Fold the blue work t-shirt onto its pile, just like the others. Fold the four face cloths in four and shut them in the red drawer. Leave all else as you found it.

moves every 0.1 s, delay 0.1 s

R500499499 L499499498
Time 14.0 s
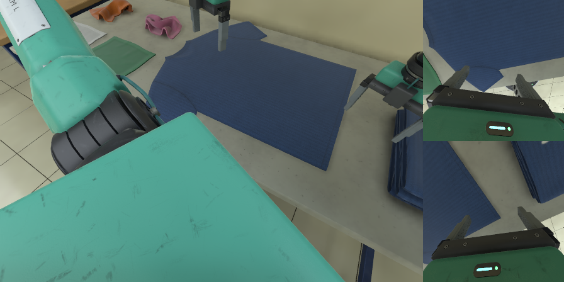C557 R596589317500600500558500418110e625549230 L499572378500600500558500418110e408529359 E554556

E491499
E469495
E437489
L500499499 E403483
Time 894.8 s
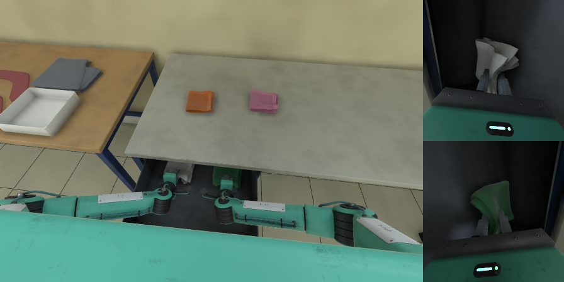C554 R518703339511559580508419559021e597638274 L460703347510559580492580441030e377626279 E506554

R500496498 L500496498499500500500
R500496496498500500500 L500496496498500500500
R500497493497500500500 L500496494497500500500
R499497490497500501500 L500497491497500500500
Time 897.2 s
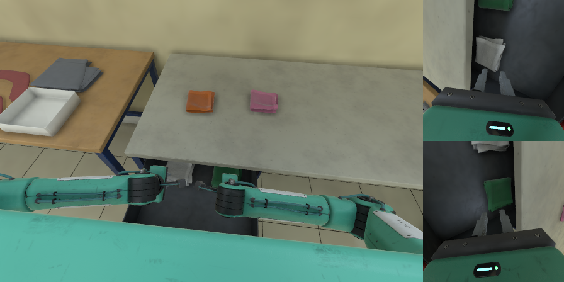C554 R515668315506586550511450586029e603633276 L457669323507586550488550414029e363607283 E506554

R501499499
R500499499500500500500
L501499499
hold
hold
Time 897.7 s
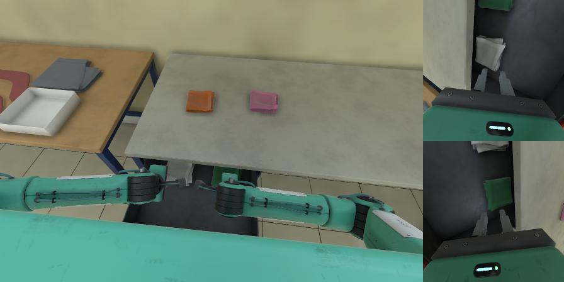C554 R515668315507586550511450586029e603633276 L457669323507586550488550414029e363607283 E506554

hold
R504482504498500501497 L502482504498499500497
R506465509497500501495e504487516 L503465509497499500495
R509461514497500501500 L505461513496500501500
R510469515497500501500 L505469515496500501500
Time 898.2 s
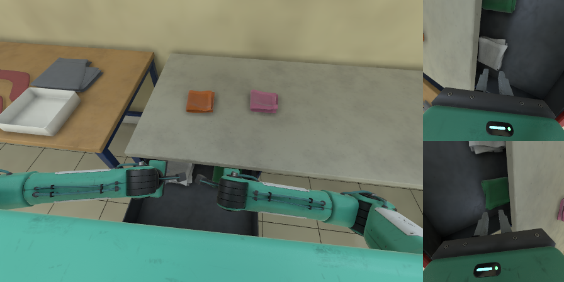C554 R517661317506588548512452587024e604630279 L458662325506587548489548413024e363605286 E506554

R511479519497500501500 L507478518497500501500
R513486522497500500496 L508486522498499500497
R515490528498501500500 L509490527498499500500
R516492533498501500500 L509491532498499500500
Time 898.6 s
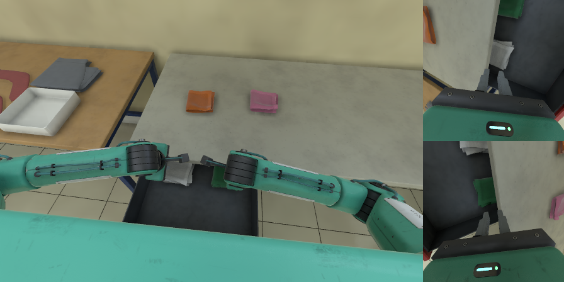C554 R521652325505590544512456589020e607625284 L460652333505590544489544411021e366603293 E506554

R518492537 L511491536498500500500
R520493540498501501497 L511493539498499500496
R520494543 L512493541498499500500
R521495545498500500500 L513494543498499500500
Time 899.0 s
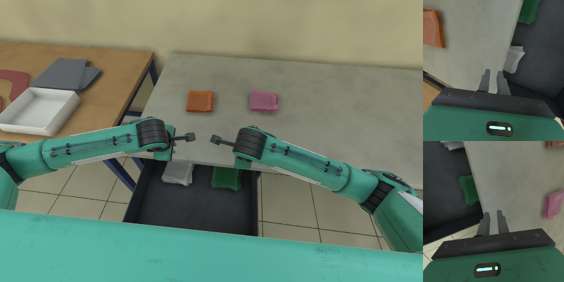C554 R528649340505591541514459590017e611619287 L464649348505591541490541409017e373602301 E506554

R522495546498500500500 L513494544498500500500e523495524
R522495547498501501496 L512495545498500500497
R522496546 L512496544498500500500
R521497546499501500500 L512497543498499500500
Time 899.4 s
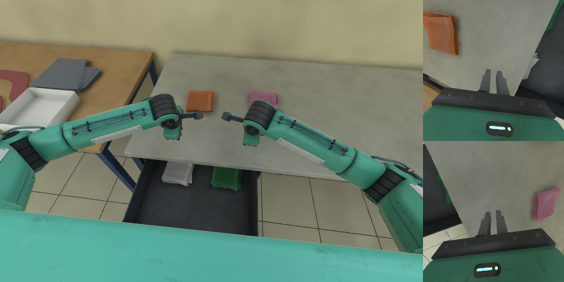C554 R537647359504592538515462591013e613613291 L470647366504593537490537408014e382601310 E506554

R521498544499501500500 L512497541498499500500
R520497543499500500500 L511498540498499500497
R520499540499500500500 L511499538
R519500539500501500497 L511499535
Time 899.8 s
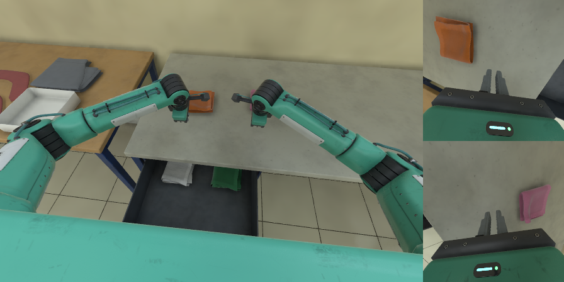C554 R547646381504593535515464592013e610607297 L475647386504594533492533406011e396599319 E506554

R519501538500501500500 L510500534500499499500
R519501538 L510502534
R518503538500500500500 L510503535500499500500
R519504538 L510504534499499500503
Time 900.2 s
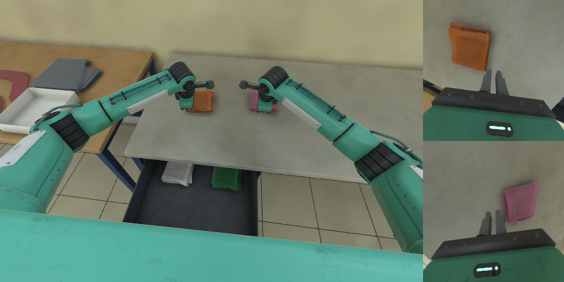C554 R555647397504594535516465592010e606603302 L480648401504595532493533406011e407598325 E506554

R519505538500500500500 L510505533
R519505537500501500500 L510506533500499500495
R518506537500501500503 L510507532500499500500
R517506535 L509506529500499500500
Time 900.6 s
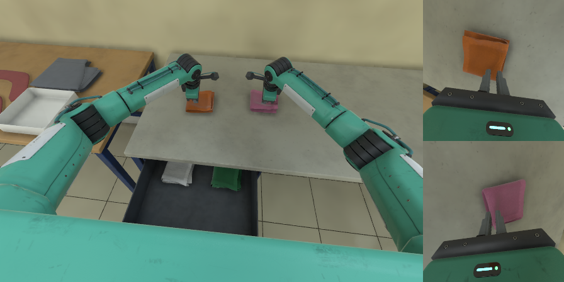C554 R562649411504594534517466593010e599600307 L483650414504595531494531405009e417596329 E506554

R511503522 L505503518
R504500506501500500496 L501501506
hold
hold
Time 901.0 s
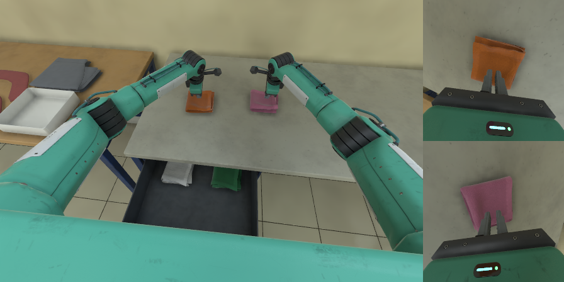C555 R567651421504594534518466592008e592596312 L486652422504595530495530405008e427594330 E506554

hold
L500499499
hold
hold
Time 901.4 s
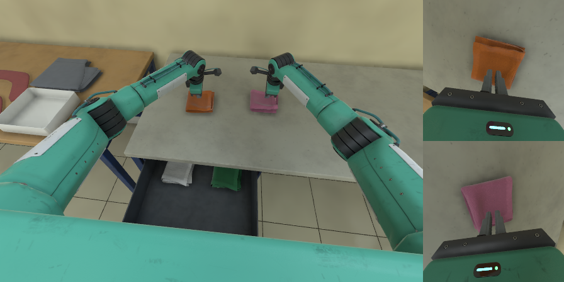C554 R567651421504594534518466592008e592596312 L486652422504595531495531405008e427595331 E506554

hold
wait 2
R499499499
L500498499
R499498498
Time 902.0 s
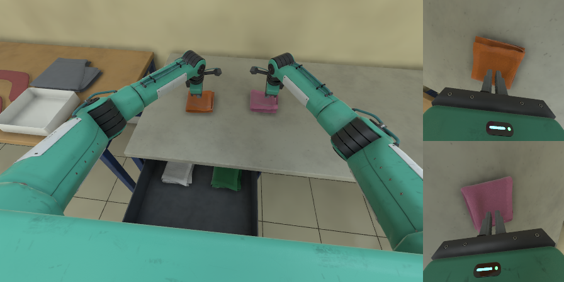C554 R567651421504594534518466592008e592596312 L486652422504595531495531405008e427595331 E506554

hold
hold
hold
R499504501 L500504501
R499509504 L500509504
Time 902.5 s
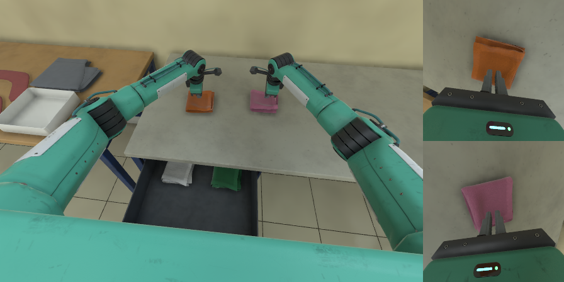C554 R567651421504594534518466592008e591596312 L486652422504595531495531405008e428595331 E506554

R499512505 L500512505
R500511506 L500511505
R499511505500500500500 L501511504
R499511505 L501511504
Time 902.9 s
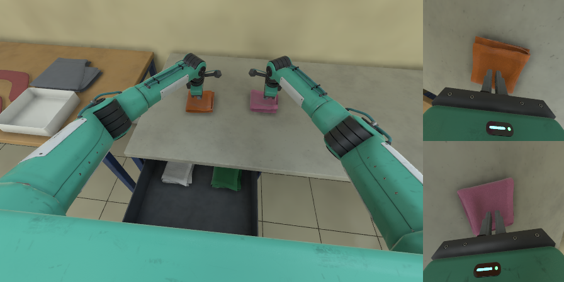C555 R566656424504594534518466592008e585596314 L486657425504595531495531405008e432595331 E506554

R498511504 L500511505
R499510504 L501510504
R499505502 L500506502
R500501499
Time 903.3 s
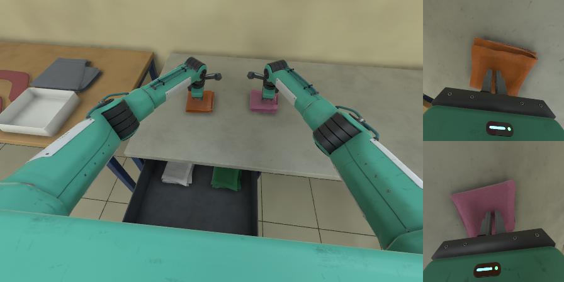C555 R566662426504594534518466592008e579594316 L487662427504595531495531405008e437596331 E506554

hold
hold
hold
hold
R500498497
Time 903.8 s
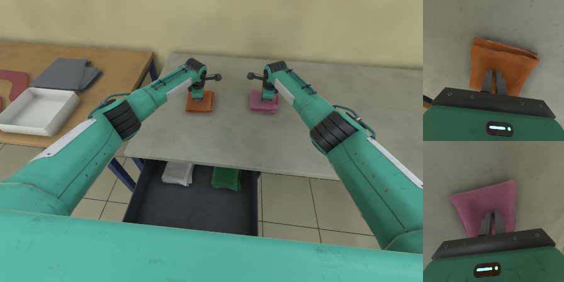C554 R566662427504594534518466592008e579595316 L487662427504595531495531405008e437596331 E506554

hold
hold
R500498497
hold
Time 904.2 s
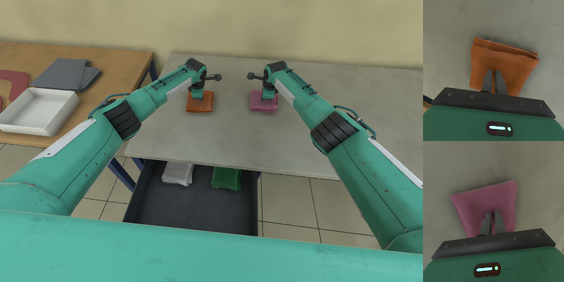C554 R566662426504594534518466592008e579595316 L487662427504595531495531405008e437596331 E506554

hold
R500499498 L500500499
R500501498 L500501499
R500501499 L500501499
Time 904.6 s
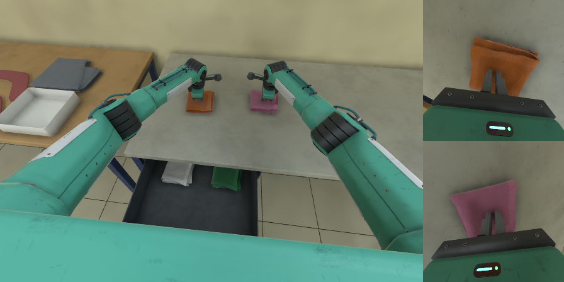C554 R566662426504594534518466592008e579595316 L487662427504595531495531405008e437596331 E506554

L499501499
R500499498
R500499497500500500497 L500500499
L500500499
